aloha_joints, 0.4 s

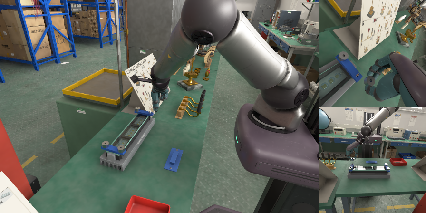R joints -40 58 -60 113 -142 -20 -141, 490 -148 937, -1 0 -100, 30 -95 -1, 17, tips 15 30 125, 24 62 126, 7 62 125, -10 42 56, -22 42 51. Torso joints 751. Base. Camera 258 587 1376, 24 -84 -49, -95 -30 4
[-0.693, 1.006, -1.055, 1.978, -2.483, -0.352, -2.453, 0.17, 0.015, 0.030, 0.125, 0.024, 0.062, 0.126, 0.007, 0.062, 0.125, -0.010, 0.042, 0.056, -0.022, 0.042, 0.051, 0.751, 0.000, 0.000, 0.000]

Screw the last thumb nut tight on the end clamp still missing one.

[-0.594, 0.973, -0.948, 1.928, -2.486, -0.247, -2.587, 0.02, 0.016, 0.048, 0.119, 0.022, 0.052, 0.123, 0.006, 0.054, 0.122, -0.011, 0.042, 0.057, -0.021, 0.041, 0.051, 0.752, 0.000, 0.000, 0.000]
